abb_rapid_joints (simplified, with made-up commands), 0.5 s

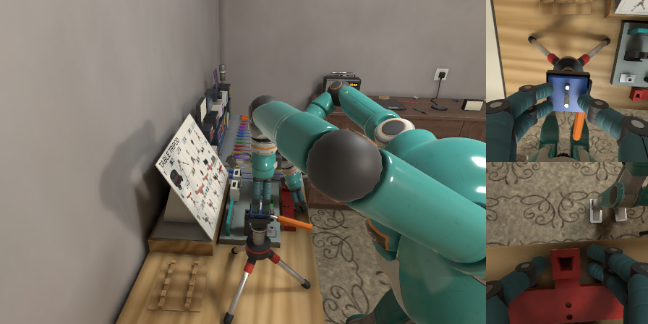R joints 88 97 -96 119 -79 69 126, 298 -379 21, -35 5 -94, 2 100 4, 45, tips 0 -32 145, 12 31 146, -12 31 147. L joints 141 44 -94 94 -60 83 -15, 453 1 283, 0 2 -100, 0 -100 -2, 27, tips 0 21 145, 12 -24 147, -12 -23 147. Torso joints 416. Base. Camera 453 655 747, 6 -88 -47, -100 -8 1
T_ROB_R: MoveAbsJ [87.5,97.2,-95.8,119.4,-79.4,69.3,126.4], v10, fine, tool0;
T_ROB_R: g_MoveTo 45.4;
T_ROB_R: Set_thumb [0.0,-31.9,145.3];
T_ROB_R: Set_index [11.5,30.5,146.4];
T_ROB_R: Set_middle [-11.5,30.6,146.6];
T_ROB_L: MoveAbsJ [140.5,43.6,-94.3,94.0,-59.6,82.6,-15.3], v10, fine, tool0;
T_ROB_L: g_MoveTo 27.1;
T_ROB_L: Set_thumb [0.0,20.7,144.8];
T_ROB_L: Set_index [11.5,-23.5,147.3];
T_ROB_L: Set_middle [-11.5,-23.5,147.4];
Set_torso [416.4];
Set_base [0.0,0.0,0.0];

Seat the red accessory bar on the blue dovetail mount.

T_ROB_R: MoveAbsJ [87.7,97.2,-95.7,119.4,-79.3,69.6,126.1], v10, fine, tool0;
T_ROB_R: g_MoveTo 35.4;
T_ROB_R: Set_thumb [0.0,-26.9,145.3];
T_ROB_R: Set_index [11.5,25.5,146.4];
T_ROB_R: Set_middle [-11.5,25.6,146.6];
T_ROB_L: MoveAbsJ [141.9,54.3,-93.5,100.2,-56.9,78.1,0.7], v100, fine, tool0;
T_ROB_L: g_MoveTo 57.4;
T_ROB_L: Set_thumb [0.0,37.3,145.5];
T_ROB_L: Set_index [11.5,-36.2,146.2];
T_ROB_L: Set_middle [-11.5,-36.0,146.3];
Set_base [0.0,-0.1,0.0];
